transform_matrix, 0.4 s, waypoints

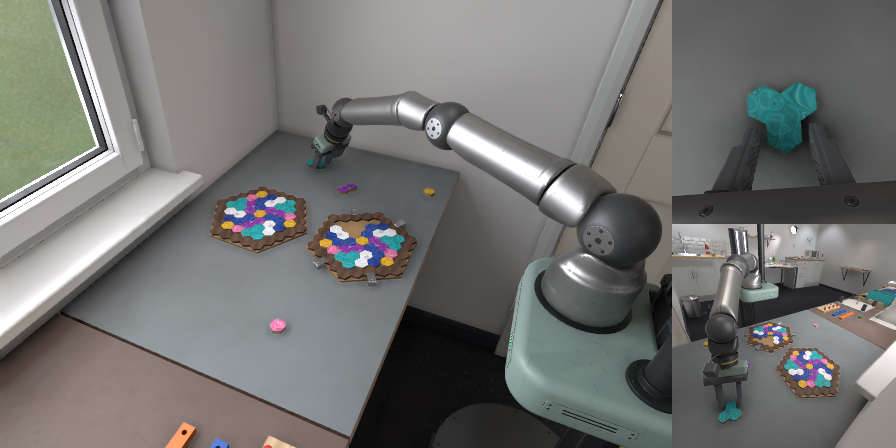R 754 -418 21, 40 -19 -90, -43 -90 0, 41. Base. Camera 241 709 748, 30 -73 -62, -92 -40 3
matrix: 0.808 -0.430 0.402 0.754 -0.387 -0.903 -0.189 -0.418 0.444 -0.003 -0.896 0.021; gripper: 0.041
base: 0.000 0.000 0.000

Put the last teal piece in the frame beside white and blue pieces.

matrix: 0.808 -0.430 0.402 0.754 -0.387 -0.903 -0.189 -0.418 0.444 -0.003 -0.896 0.022; gripper: 0.019
